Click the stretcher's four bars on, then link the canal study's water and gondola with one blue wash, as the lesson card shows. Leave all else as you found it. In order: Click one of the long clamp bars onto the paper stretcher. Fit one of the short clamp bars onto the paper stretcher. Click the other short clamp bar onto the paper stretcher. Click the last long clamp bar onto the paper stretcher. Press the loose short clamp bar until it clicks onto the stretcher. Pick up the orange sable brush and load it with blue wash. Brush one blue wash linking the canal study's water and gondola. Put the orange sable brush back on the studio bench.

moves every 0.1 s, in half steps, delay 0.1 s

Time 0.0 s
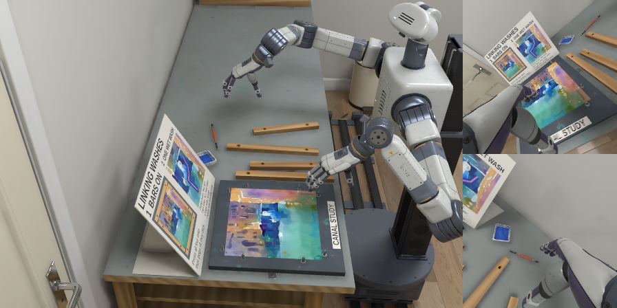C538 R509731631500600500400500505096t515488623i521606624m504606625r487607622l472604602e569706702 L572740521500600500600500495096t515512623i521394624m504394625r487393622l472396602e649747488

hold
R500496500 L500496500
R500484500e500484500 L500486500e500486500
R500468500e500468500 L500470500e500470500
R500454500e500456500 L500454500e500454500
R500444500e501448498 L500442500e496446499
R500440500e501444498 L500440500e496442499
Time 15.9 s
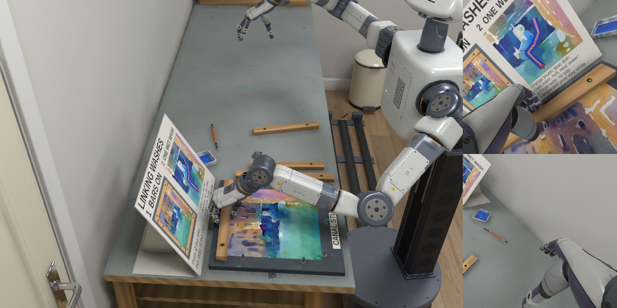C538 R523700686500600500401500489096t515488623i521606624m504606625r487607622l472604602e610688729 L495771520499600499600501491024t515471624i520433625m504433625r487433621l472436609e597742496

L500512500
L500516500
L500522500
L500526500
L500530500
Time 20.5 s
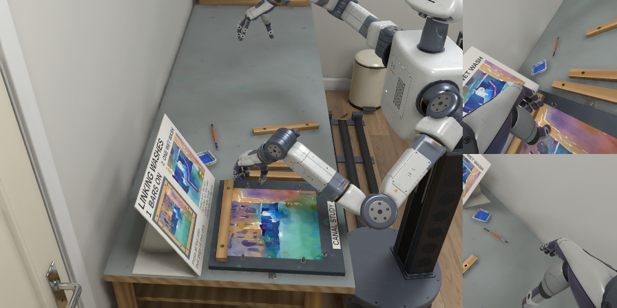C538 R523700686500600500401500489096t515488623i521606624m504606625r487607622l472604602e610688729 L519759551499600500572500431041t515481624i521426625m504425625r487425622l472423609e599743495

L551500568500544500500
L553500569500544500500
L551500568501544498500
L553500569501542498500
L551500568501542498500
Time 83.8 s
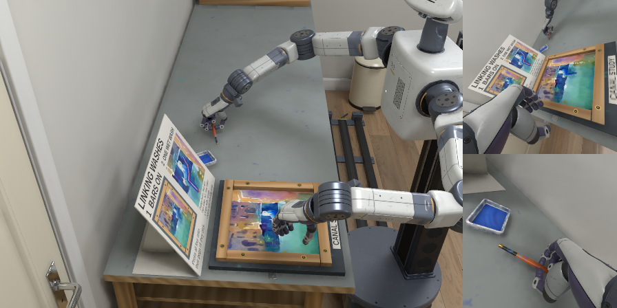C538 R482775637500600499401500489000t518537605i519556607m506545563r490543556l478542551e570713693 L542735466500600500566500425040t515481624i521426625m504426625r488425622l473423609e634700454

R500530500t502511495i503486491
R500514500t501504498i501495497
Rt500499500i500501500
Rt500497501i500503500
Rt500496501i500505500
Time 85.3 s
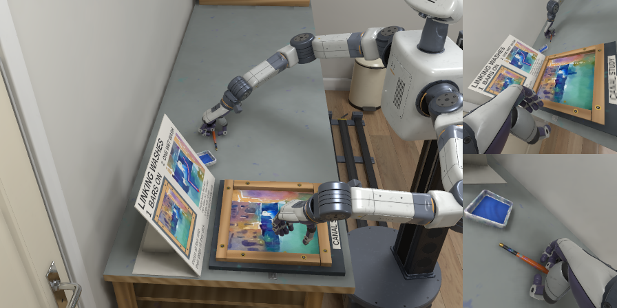C538 R482782637500600498401500490014t517526607i517567607m506544574r490541565l478540557e570716691 L542735466500600500566500425040t515481624i521426625m504426625r488425622l473423609e634700454

Rt501509497i501492497m500500497r500500497l501501498
R500492500t500500501i499502501m500500501r500500501l500500501
R500480500i499505502m500500502r500500502
R500462500i499505502l500500502
R500448500r500500501l501500501
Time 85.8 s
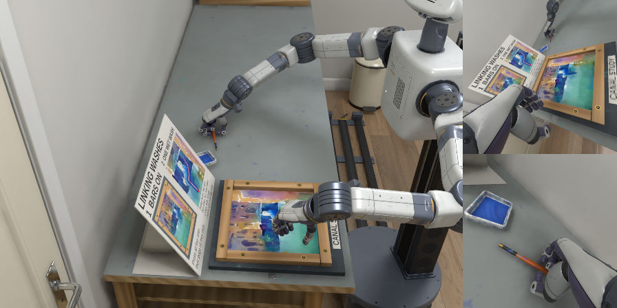C538 R482780637500600498401500490010t517529606i518565607m506543574r490540565l478539559e570715692 L542735466500600500566500425040t515481624i521426625m504426625r488425622l473423609e634700454

R507430499t499489501i499511500
R519418499t498482508i498517508
R531408497502500501500t497485508i498514508
R539408497t498492505i499508506
R539416497503500499500t500497502
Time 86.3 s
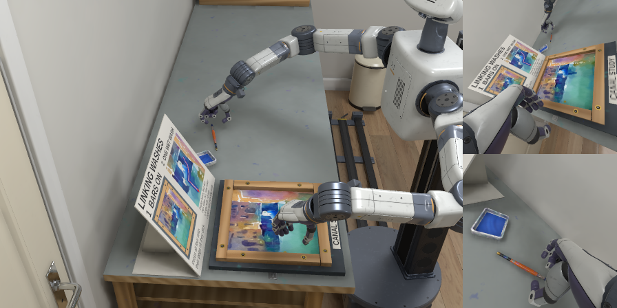C538 R486761637500600499401499490037t515511614i515583615m506544574r490540566l479539560e572706698 L542735466500600500566500425040t515481624i521426625m504426625r488425622l473423609e634700454

R533432498
R523456497
R512480500
R503494499
hold
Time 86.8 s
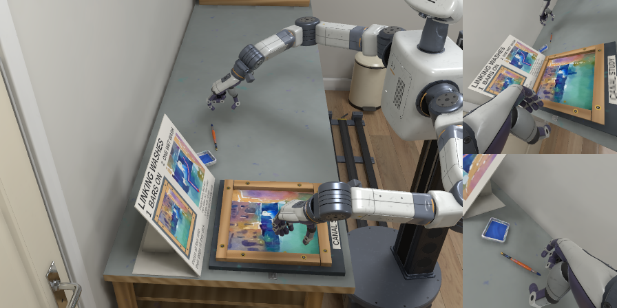C538 R492749637500600499400500490040t515510615i515585616m506544574r490540566l479539560e573702701 L542735466500600500566500425040t515481624i521426625m504426625r488425622l473423609e634700454

hold
hold
hold
hold
R500500500502500501500
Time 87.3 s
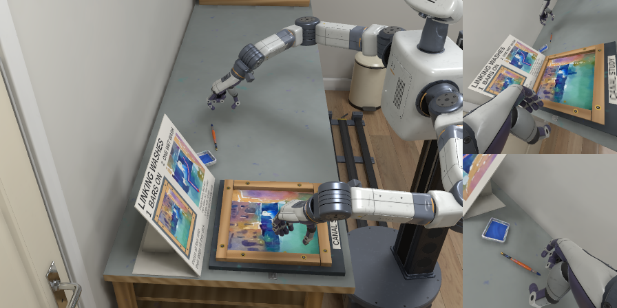C538 R492749637500600499400500490040t515510615i515585616m506544574r490540566l479539560e573702701 L542735466500600500566500425040t515481624i521426625m504426625r488425622l473423609e634700454

hold
hold
hold
hold
hold
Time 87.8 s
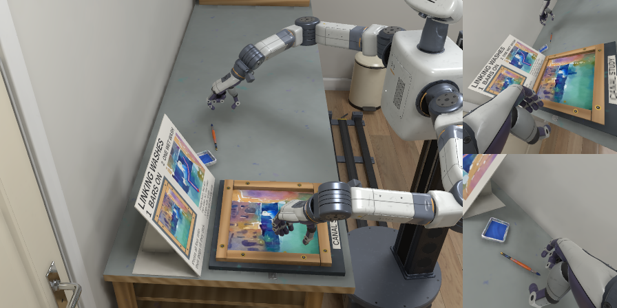C538 R492749637500600500400500490040t515510615i515585616m506544574r490540566l479539560e573702701 L542735466500600500566500425040t515481624i521426625m504426625r488425622l473423609e634700454

hold
hold
hold
hold
hold
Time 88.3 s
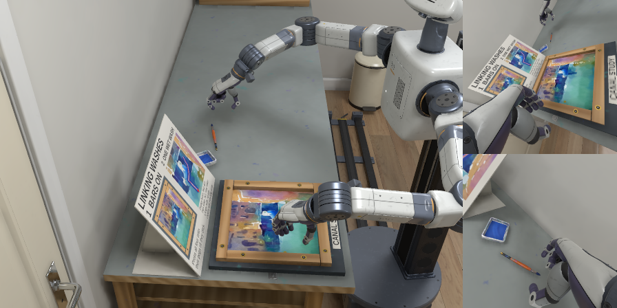C538 R492749637500600500400500490040t515510615i515585616m506544574r490540566l479539560e573702701 L542735466500600500566500425040t515481624i521426625m504426625r488425622l473423609e634700454

done
